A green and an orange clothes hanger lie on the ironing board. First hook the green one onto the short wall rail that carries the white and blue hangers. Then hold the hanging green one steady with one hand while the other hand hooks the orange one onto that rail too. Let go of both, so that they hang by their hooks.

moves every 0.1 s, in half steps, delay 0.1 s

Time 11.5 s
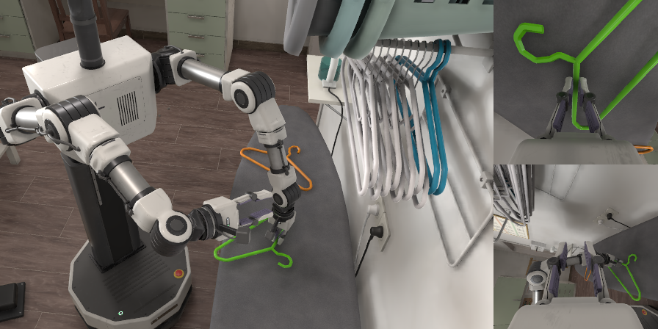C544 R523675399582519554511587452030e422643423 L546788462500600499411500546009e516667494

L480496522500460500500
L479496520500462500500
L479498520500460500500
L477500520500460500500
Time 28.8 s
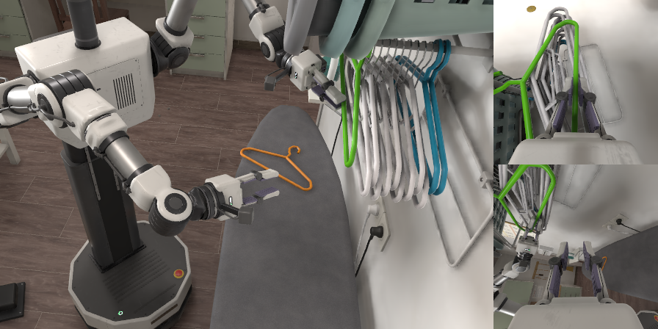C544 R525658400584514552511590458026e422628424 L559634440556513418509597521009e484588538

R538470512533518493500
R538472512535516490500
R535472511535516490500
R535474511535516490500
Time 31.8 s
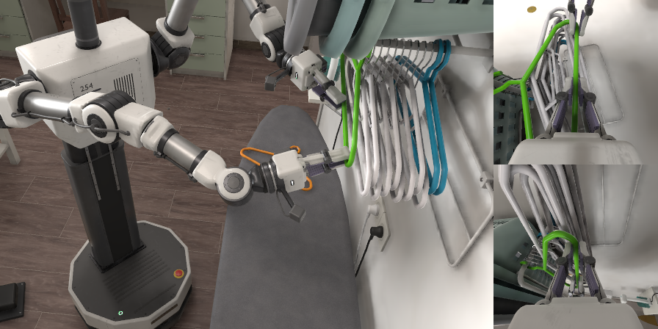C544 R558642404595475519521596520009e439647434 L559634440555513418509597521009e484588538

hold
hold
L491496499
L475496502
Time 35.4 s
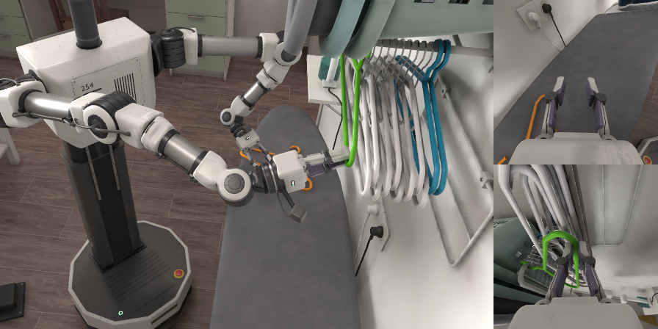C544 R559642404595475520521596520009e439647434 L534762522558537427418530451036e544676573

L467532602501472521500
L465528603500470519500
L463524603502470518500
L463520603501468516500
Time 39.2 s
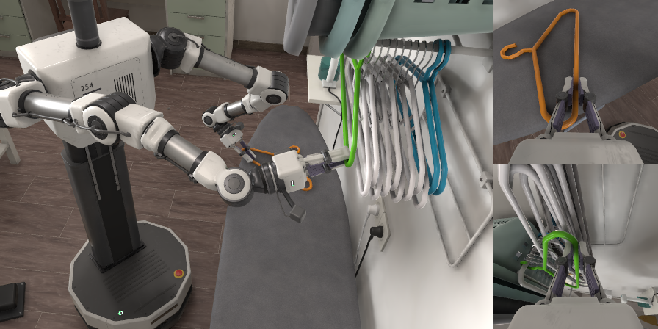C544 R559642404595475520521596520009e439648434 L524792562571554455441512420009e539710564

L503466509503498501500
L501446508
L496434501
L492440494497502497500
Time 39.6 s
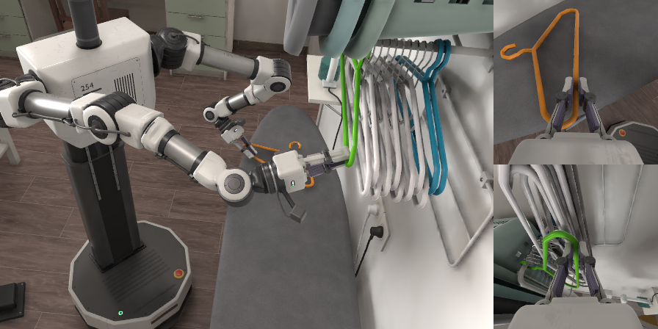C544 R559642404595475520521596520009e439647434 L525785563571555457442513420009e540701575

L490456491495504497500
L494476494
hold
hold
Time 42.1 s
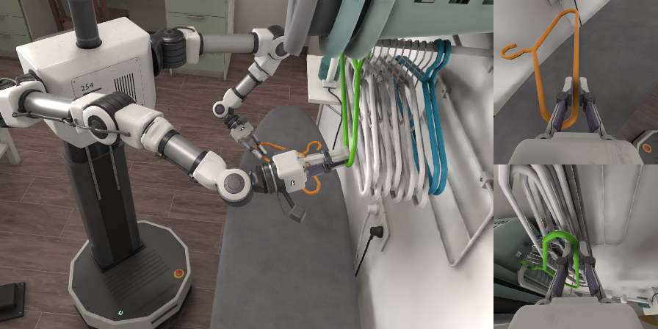C544 R559642404595475520521596520009e439648434 L533765538566539436425535443009e539682592

L525448418500524468500
L523442418499522466500
L522436416499522465500
L520430415499520465500
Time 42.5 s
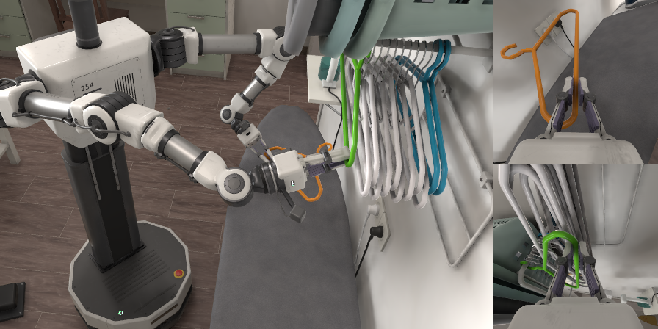C544 R559642404595475520521596520009e439647434 L538755521562525426426552456009e543677582

L518424416496518463500
L514418417494516464500
L511414420494514464500
L507410426494512464500
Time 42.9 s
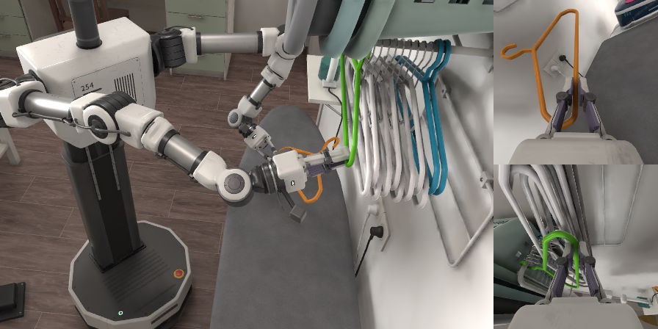C544 R559642404595475520521596520009e439647434 L543740504556509418436568464009e545668569

L503406427492510465500
L500404432491508467500
L499402435492506469500
L496398438492502469500
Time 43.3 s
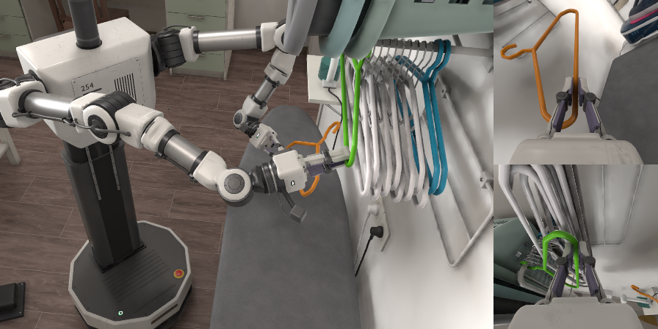C544 R559642404595475520521596520009e439647434 L544721489551492414452580464009e544656556

L493398441492500469500
L492396444490498470500
L491396448490496470500
L490392453490494472500
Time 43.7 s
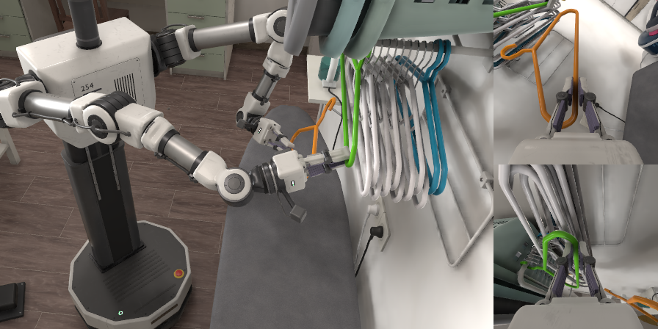C544 R559642404595475520521596520009e439647434 L544700477548477415469586459009e538641543

L490392453491492473500
L495392453490490476500
L498392450490486476500
L505398446489484479500
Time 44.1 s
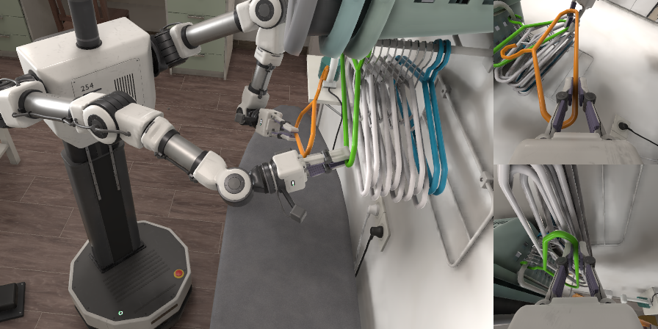C544 R559642404595475520521596520009e439647434 L543679467547463420488587453009e526624530

L513402439488484483500
L519410432488486489500
L527422430487490494500
L531438428490494497500
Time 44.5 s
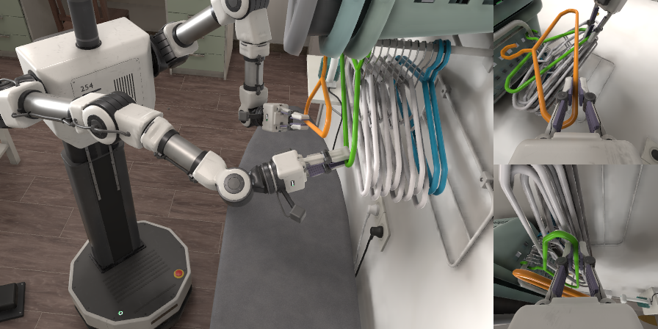C544 R558642404595475520521596520009e439647434 L547659453550452428503584445009e507612516

L532456432496498499500
L529468442
L523476454
L513488475
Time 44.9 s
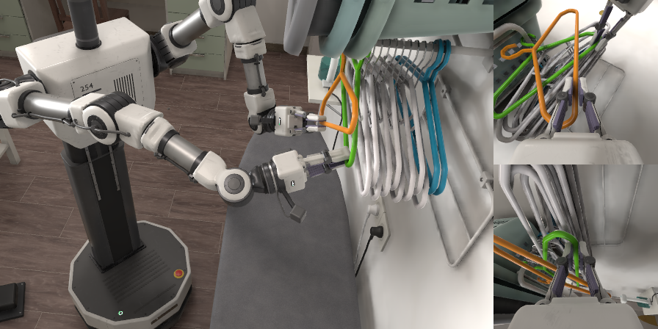C544 R559642404595475520521596520009e439647434 L553650440550448431505582442009e499610509

hold
L498500501
L498500501
hold
L497492499
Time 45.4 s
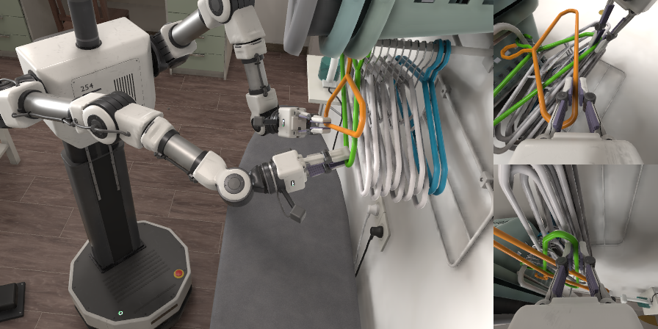C544 R559642404595475520521596520009e439647434 L554650438551449431504582443009e498610508

L497478499498500501500
L496468499
L495464497
L494466496
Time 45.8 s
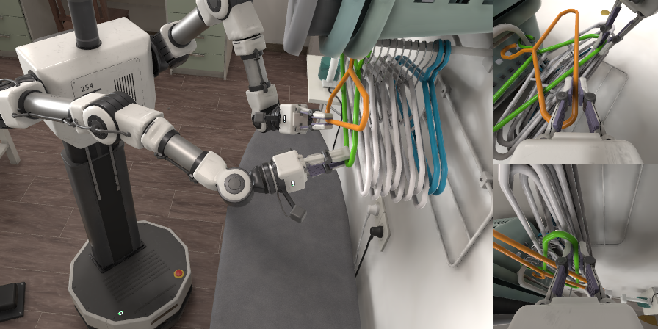C544 R559642404595475520521596520009e439647434 L555645437551449431504581442009e497608509

L496468495
L496474493
L496480487
L494486481
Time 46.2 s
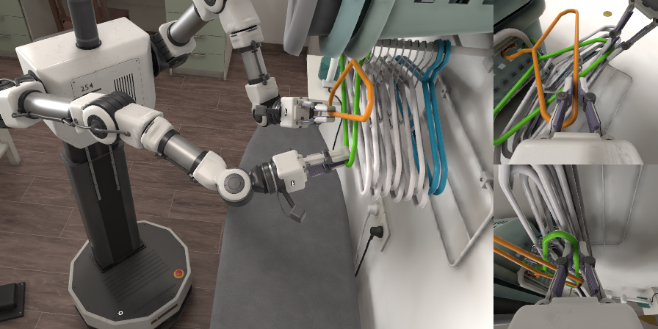C544 R559642404595475520521596520009e439647434 L555640436551449431504581442009e494605510

L493492479
L493496479
L495498479
L495498479502500499500
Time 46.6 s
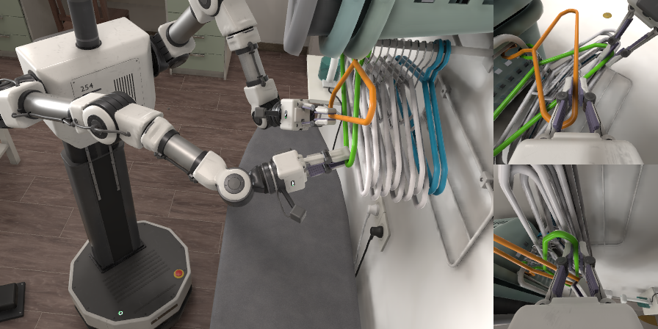C544 R559642404595475520521596520009e439647434 L554639431551449431504581442009e491606508

L496500482504498499500
L497500492510500499500
L498504507516500499500
L503500520520500497500
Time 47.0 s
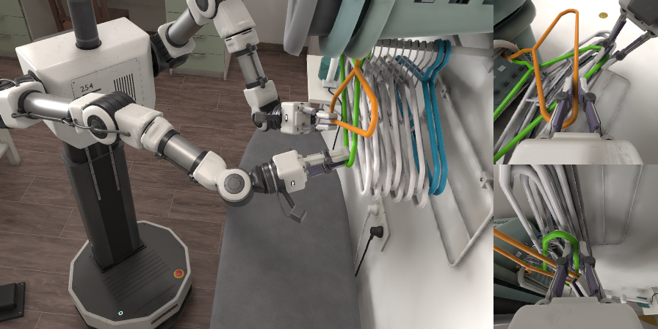C544 R559642404595475520521596519009e439647434 L554639428551452429504584446009e490607506

L506496525518500498500
L510492528521500499500
L509488533523498499500
L508488537525498500500
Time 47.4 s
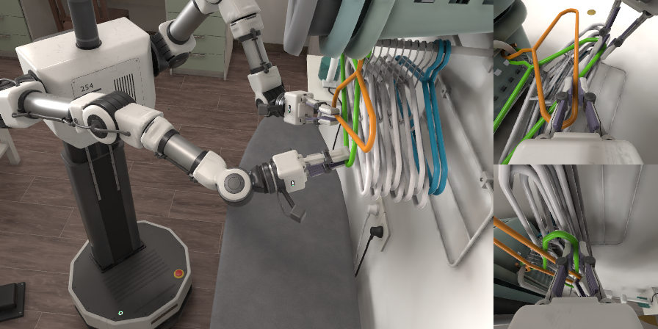C544 R559642404595475520521596520009e439647434 L556639434550462422506591459009e492602515

L508488542525500500500
L507488544527500499500
L503488546527500497500
L500490542524500496500
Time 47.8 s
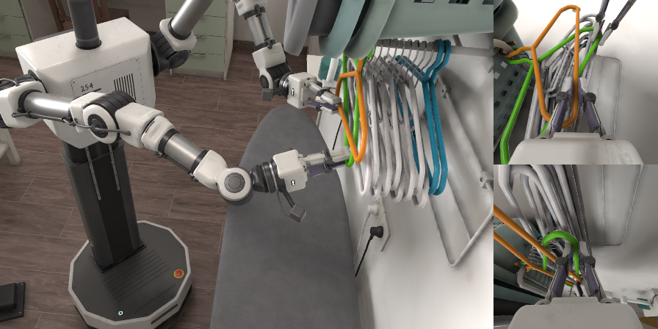C544 R559642404595475519521596519009e439647434 L558637442550477417507597477009e495596531

L495494535522502497500
L493496528518502498500
L491496524514504497500
L493498522514502497500
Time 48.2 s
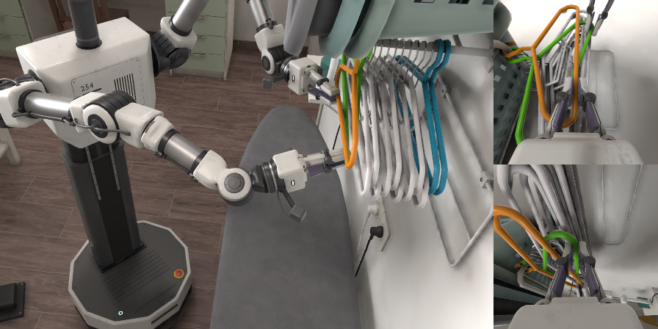C544 R559642404595475519521596520009e439647434 L558636449549488413509599491009e495592545

L495498523514502497500
L495498516510502499500
hold
L496502501
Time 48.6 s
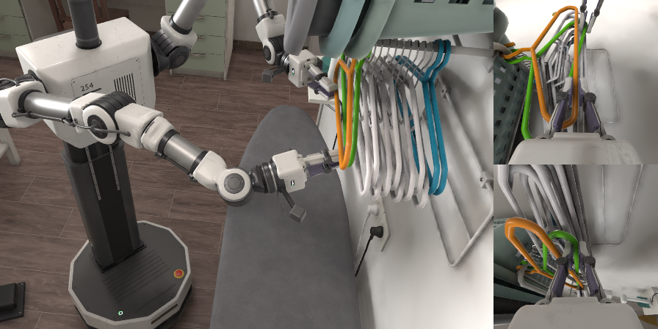C544 R558642404595475520521596520009e439647434 L558636453547495412510599499009e496592554

hold
hold
L496500501502500499513
hold
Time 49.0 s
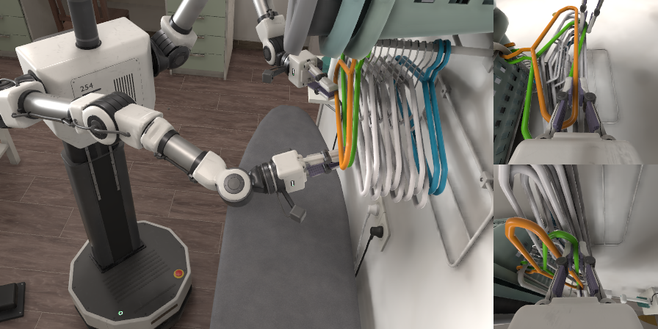C544 R558642404595475520521596520009e439647434 L558636453547494412510599499009e496592554

hold
hold
L492498501
L478498503
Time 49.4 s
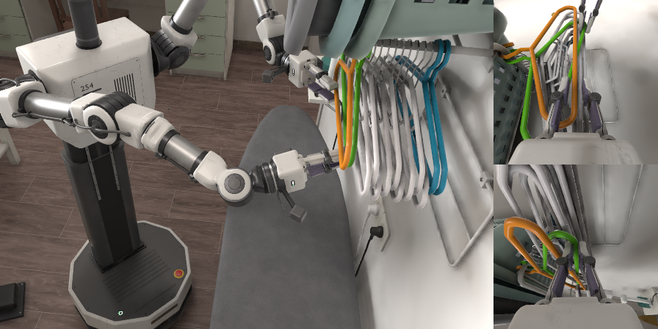C544 R559642404595475520521596520009e439647434 L558636453547495412510599500022e496592554

L463500508500500500538
L451508510
L443516513
L436526515
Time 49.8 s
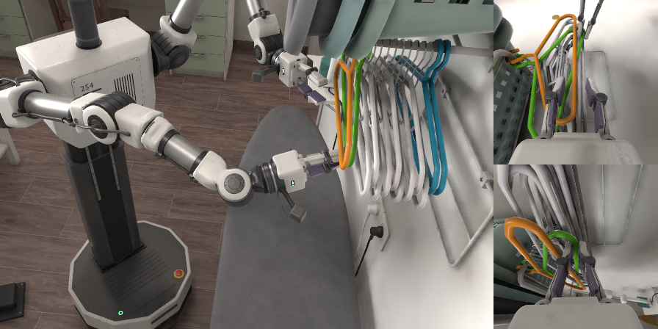C544 R559642404595475520521596520009e439647434 L551638454547495412510599500049e493590554

R492500503500500500510 L427534521498502501500
R493502504 L425540528
R495506504 L428538531500500500500
R495504504 L440532529
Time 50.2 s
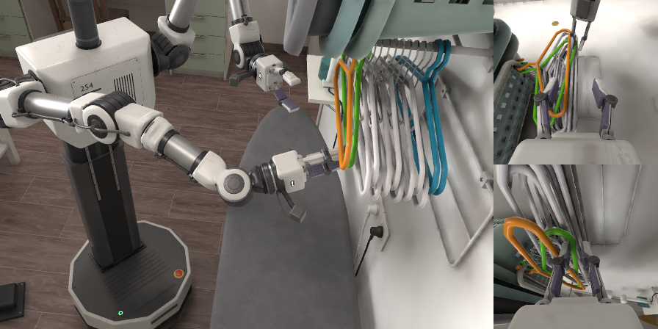C544 R558642404595475520521596520019e439647434 L537645459547494412510600499060e487587552

R492502503 L453524524
R480504498 L473512513
R469508496
R458510495
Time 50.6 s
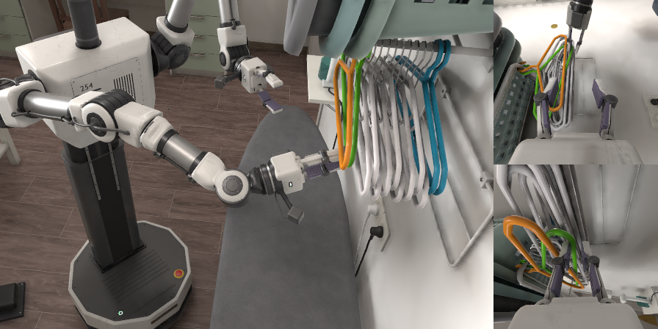C544 R557643404595475520521596520019e439646434 L529649463547495412510600499060e483586550

R451510491500500500540
R444508483498500501540
R440508474498500501540
R433510466498500501530
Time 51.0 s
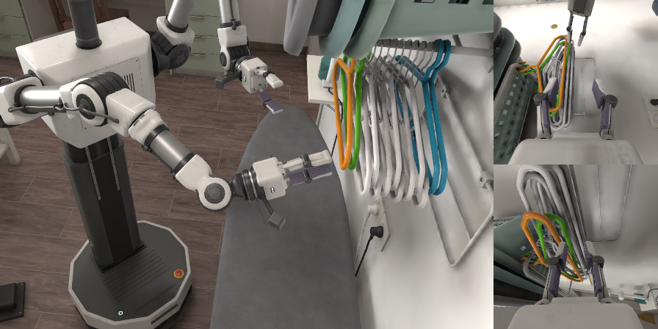C544 R548646401595475519521596519041e435636435 L530649463547495412510600499060e483586550

R427514459
R422512457
R421512459
R431510471502498499500
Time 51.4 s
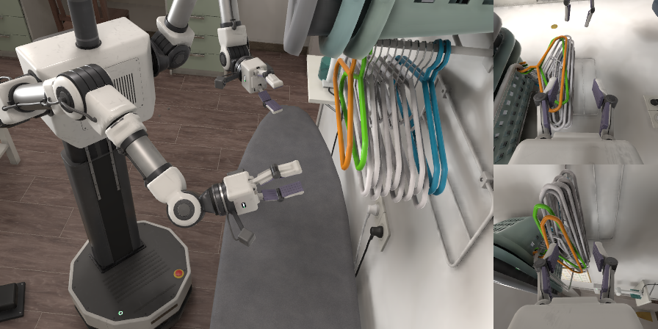C544 R533649393595475519521596519060e428629431 L529649463547495412510600499060e483586550

R445506481
R468502492
L497498503500498500500
hold
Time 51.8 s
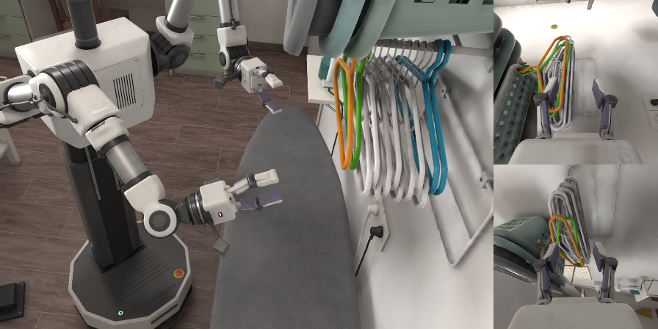C544 R524650389595475519521596520060e423625427 L529649463547495412510600499060e483586550

R498498501
hold
hold
hold
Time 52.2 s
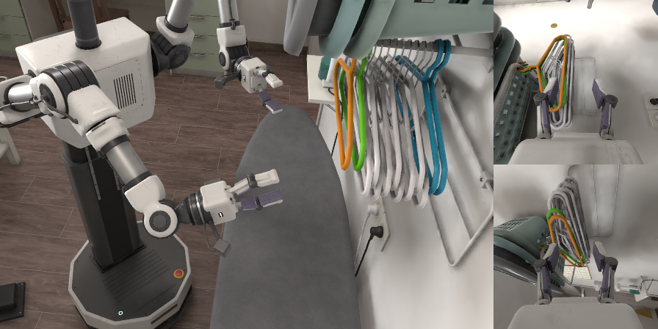C544 R525650389595475520521596520060e423625427 L529649463548495412510600499060e483586549

R494498500
hold
hold
hold
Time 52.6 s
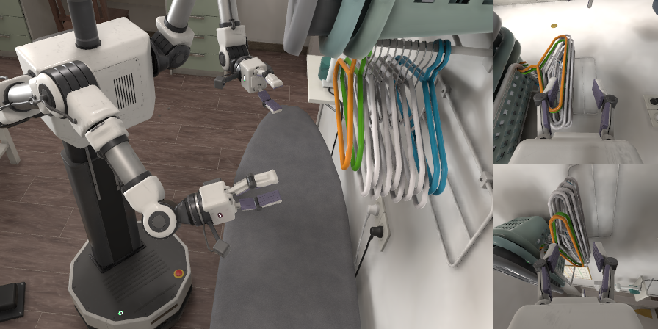C544 R524650389595475520521596520060e423625427 L529649463548495412510600499060e483586549

hold
hold
hold
hold
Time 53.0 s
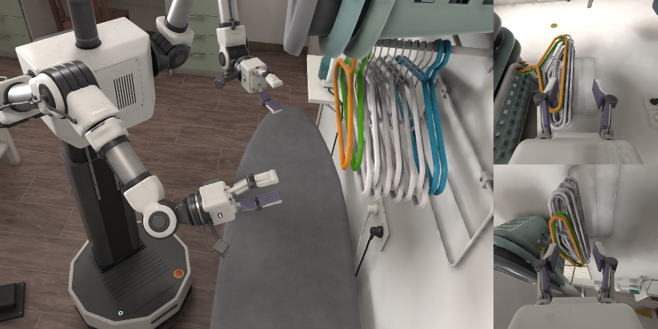C544 R524650389595475520521596520060e423625427 L529649463548495412510600499060e483586549

hold
hold
hold
hold
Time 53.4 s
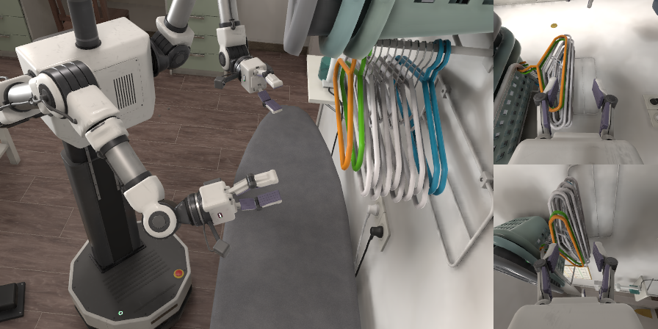C544 R524650389595475520521596520060e423625427 L529649463548495412510600499060e483586549

hold
hold
hold
hold
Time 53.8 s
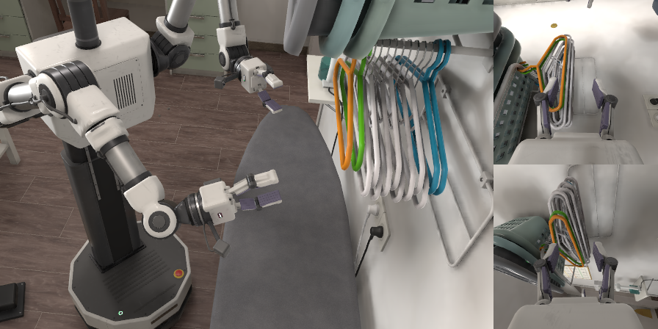C544 R524650389595475520521596520060e423625427 L529649463548495412510600499060e483586549

hold
hold
hold
hold
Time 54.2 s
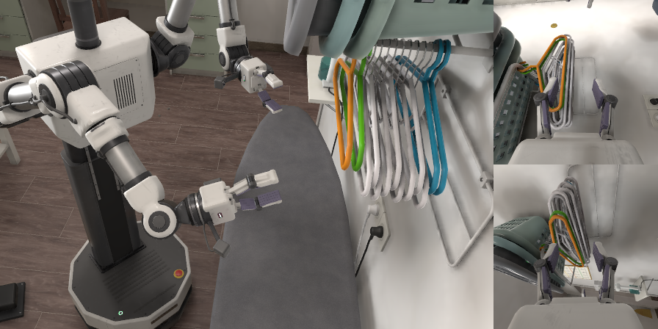C544 R524650389595475520521596520060e423625427 L529649463548495412510600499060e483586549

done
